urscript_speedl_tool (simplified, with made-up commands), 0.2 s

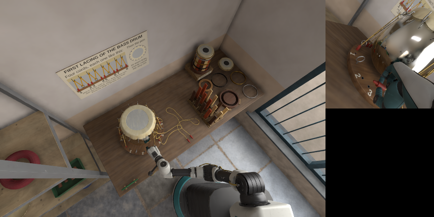R -52 1340 196, -13 94 32, -61 -33 72, 2, tips 18 34 106, 19 57 108, 6 45 63, -10 42 56, -22 41 51. Base. Camera 1405, 3 92 38, 100 -3 0

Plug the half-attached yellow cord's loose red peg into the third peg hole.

speedl(in_tool([0.002, 0.001, -0.005, -0.02, 0.04, 0.00]), a=5)
rq_move(255)
set_thumb([0.000, 0.000, 0.000])
set_index([0.000, 0.000, 0.000])
set_middle([0.000, 0.000, 0.000])
set_ring([0.000, 0.000, 0.000])
set_little([0.000, 0.000, 0.000])
set_base([0.000, 0.000, 0.00])
